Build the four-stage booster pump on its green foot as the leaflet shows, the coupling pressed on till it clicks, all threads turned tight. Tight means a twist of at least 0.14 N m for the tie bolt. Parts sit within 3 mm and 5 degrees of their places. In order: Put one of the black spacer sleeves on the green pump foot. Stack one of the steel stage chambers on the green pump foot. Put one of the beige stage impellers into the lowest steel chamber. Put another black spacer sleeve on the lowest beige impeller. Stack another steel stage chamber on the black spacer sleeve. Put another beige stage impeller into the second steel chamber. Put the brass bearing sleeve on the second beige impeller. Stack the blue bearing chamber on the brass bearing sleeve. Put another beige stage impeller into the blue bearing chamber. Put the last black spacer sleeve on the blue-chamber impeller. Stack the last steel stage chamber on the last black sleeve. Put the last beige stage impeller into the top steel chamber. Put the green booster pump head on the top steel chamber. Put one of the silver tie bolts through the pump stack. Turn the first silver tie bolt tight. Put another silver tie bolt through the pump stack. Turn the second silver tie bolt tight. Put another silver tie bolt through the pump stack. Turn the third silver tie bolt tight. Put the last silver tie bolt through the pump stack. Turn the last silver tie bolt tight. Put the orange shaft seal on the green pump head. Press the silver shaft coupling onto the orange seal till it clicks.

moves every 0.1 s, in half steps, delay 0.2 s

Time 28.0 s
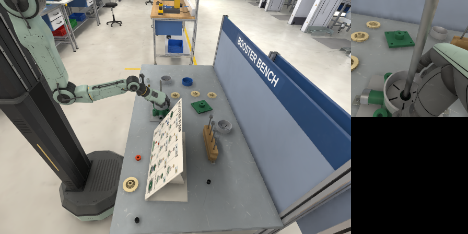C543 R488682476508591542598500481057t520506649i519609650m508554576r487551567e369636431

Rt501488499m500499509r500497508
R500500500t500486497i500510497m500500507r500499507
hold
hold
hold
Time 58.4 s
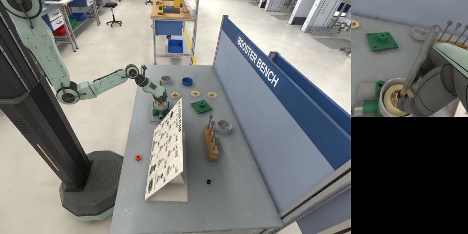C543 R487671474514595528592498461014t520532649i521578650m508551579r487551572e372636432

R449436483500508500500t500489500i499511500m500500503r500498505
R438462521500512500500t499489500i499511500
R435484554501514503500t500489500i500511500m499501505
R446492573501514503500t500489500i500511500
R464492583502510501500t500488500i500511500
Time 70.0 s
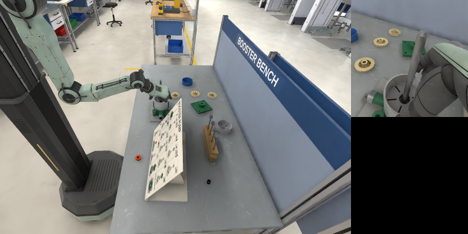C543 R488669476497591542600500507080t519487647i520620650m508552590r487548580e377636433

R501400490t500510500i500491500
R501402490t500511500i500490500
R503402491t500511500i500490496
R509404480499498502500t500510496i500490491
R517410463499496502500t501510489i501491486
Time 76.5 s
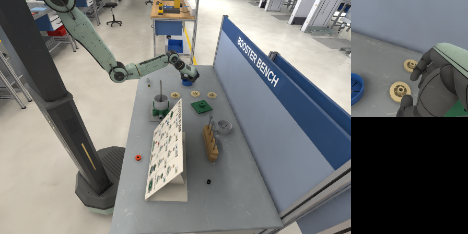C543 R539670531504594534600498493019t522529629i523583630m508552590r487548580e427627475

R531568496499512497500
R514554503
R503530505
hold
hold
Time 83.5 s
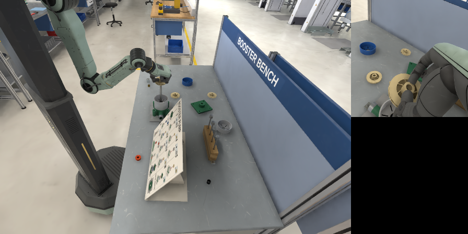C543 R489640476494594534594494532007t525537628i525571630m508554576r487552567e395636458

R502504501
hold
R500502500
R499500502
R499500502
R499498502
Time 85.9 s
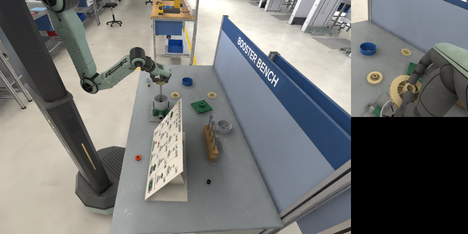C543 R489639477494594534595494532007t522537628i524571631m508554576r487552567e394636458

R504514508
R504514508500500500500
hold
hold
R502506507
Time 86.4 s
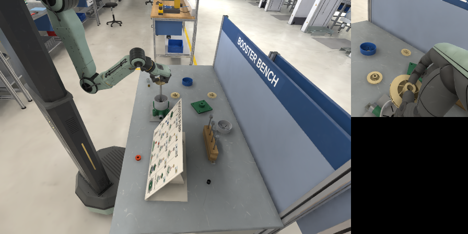C543 R489640477495594534594494532007t523537628i524571631m508554576r487552567e394636458

R501498504
R501490504
R501482504
R501476503
R500478500
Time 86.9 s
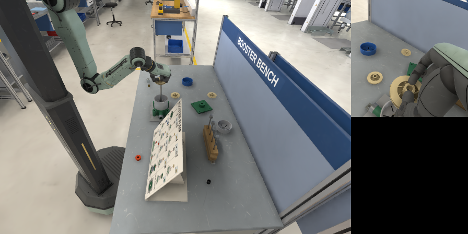C543 R489639477494594534595494532007t522537629i524571631m508554576r487552567e394636458

R500484500t501512495i502489495
Rt500507498
Ri500497500
Rt498497503i499503504m500498514r500497513
Rt499500503i500501504
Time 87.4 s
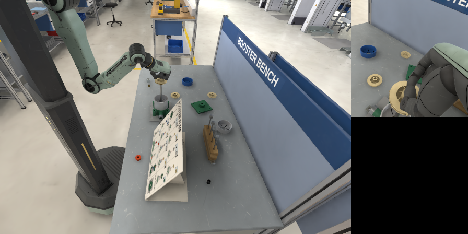C543 R489635477495594534595494532000t524547625i526562627m508554576r487552567e397636457

Rt499502503i500500503
Rt500501501i500501501m500500503
R500490500497500501500t500496500i499507500m500501501
R499476497494500504500t500492500i498510499
R497468497494498506500t500490500i498512499
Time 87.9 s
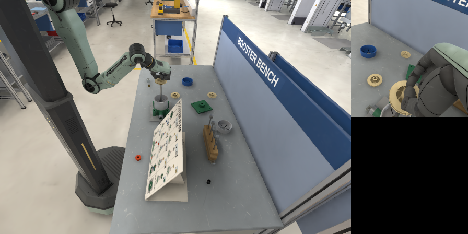C543 R488635477494594534595494532000t522546629i525564631m508552589r487549580e397636457

R497466497494498506500t500489501i498511500
R499476497i499507500
R501490498t500496500
R498498499499500502500t500499499
hold
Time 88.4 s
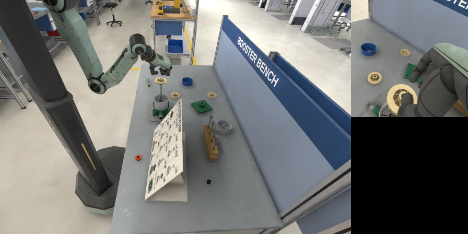C543 R488628476491595529594499533014t522533630i523579631m508553590r487549580e405634456

hold
Rt500499502i499502503
Rt501491511i498512513
Rt501475519i496529519
Rt499463517i497538514
Rt500465508i499531504
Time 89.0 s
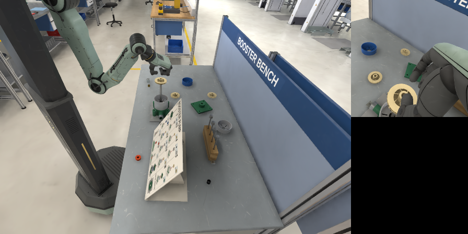C543 R488628476490595529594500533016t522532630i523581633m508553590r487549580e406634456

Rt497478500
hold
hold
hold
R500506500t499507501i500498501
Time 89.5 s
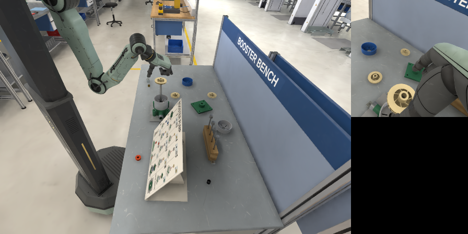C543 R488628476490595529594500533081t521488648i519624649m508553590r487549580e406634456

R500510500t499510501i500495501
R500508500t499512501i500491501
Rt500511500i500490500
Rt500511500i500490500
Rt500511500i500490500
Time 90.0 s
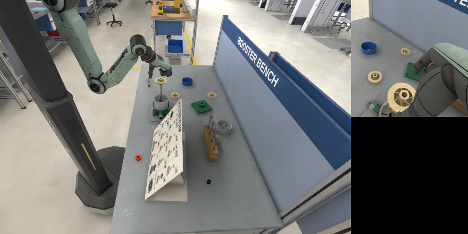C543 R488629476490595529594500533067t519499649i519617650m508553590r487549580e405635456

Rt500511500i500490500
Rt500512500i500489500
Rt500511500i500489500
Rt500510500i500489500
Rt500509500i500489500
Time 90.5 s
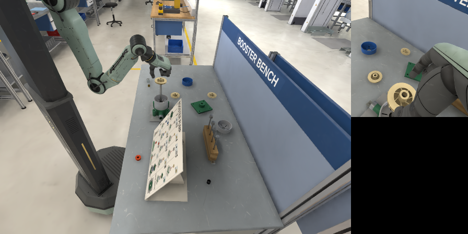C543 R488629476490595529594500533041t519516649i519600650m508553590r487549580e405635456

Rt500508500i500489500
Rt501502500i501495500m500500499r500500499
Rt502517496i503482496m500500497r500500497
Rt500499500i500499500m500499500r500499500
Rt500502500i500498500m500500501
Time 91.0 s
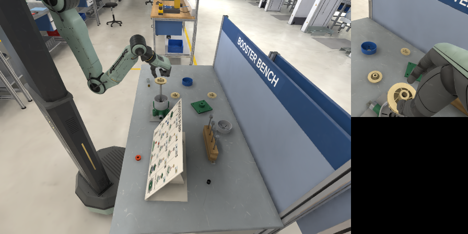C543 R488629476490595529594500533023t520527649i520586650m508553589r487549580e405635456

Rt501512497i501488497m500500499r500500499
Rt500498501i499502501m500500501r500500501
Rm500500501
hold
hold
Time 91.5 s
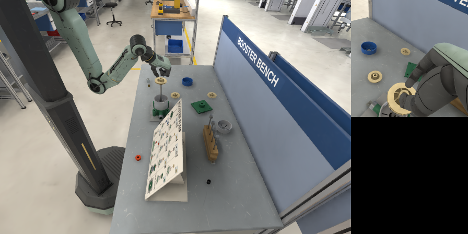C543 R488629476490595529594500533009t520536647i521576649m508552589r487548579e405635456

hold
Ri500501500
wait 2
R500502500
R500508500
R500514500
R500518500
R500520500
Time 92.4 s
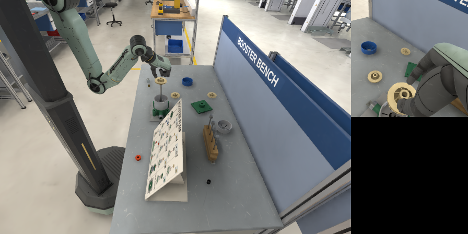C543 R488630476490595529594500533020t520529649i520584650m508553590r487548580e404635456

R500518500
R499516502
R499516502
R499520502
R499524502
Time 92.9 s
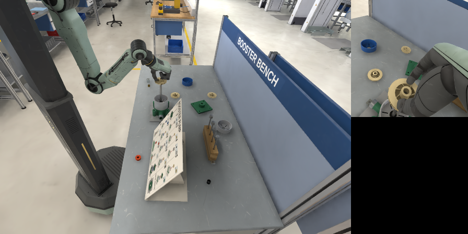C543 R488634476490595529594500533021t520528649i520583650m508553590r487548580e401635457

R499524502t499500500
R499524504
R499524504
Rt498500499i499501500
hold
R499522504t497501499
R499510504t499504500i500498500m500500499r500500499
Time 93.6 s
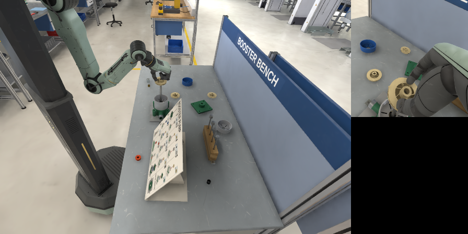C543 R488635475491595529594499533021t521528648i520583650m508553590r487548580e400635457

R499496504497500503500t500511498i501490498m500500497r500500497
R500484506490500499500t501519496i503481495m500499496r500500496
R498474506481500494500t500497501i500503501m500500501r500500501
R496476507473500491500
R497482509470500490500i498512503
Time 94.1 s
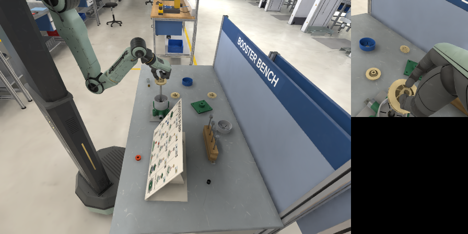C543 R488633476492597524595500533001t521541646i522571647m508552587r487548577e401635457

R497488508471500492500
R500492506477500494500
hold
R500498500
hold
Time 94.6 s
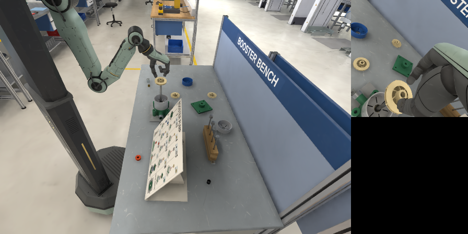C543 R488629477500600500595500533020t520529649i520583650m508553590r487548580e403635459

hold
Ri500501500
R499500502498500499500t500495501i500507501m499500505
Rt499483502i502519502m498505524
Rt500469501i505531501m498531550
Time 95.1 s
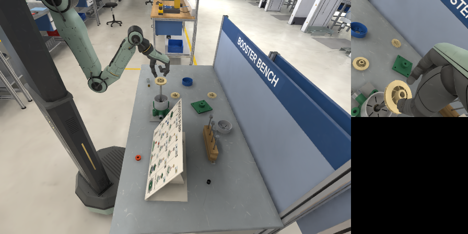C543 R488629477500600500595500533021t520529649i520584650m508553590r487548580e403635459

Rt500465498i509532498m500556551
Rt501474497i505520498m502566534
Ri506511498m502542510
Ri503505499m501522501
hold
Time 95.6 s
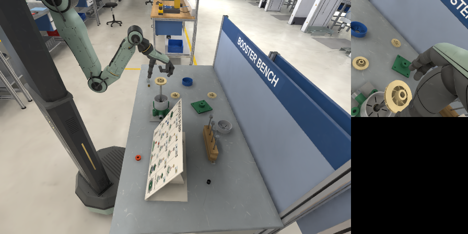C543 R487629477500600500595500533101t519492649i528621650m507603649r487548580e403635460

Rt500501500i501497500m500497500
Rt500505501i500493501m500490500
Rt500508501i500490500m500488500
Rt499510501i500490500m500489500
Rt499510500i500490500m500489500
